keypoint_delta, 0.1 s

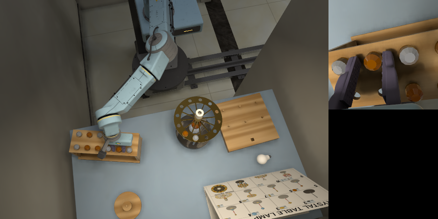R -223 1040 215, -3 92 -40, -100 0 8, 31. Base. Camera 1947, -2 94 35, 100 2 0

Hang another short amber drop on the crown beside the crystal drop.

R504503500500500499500500499 B500500500
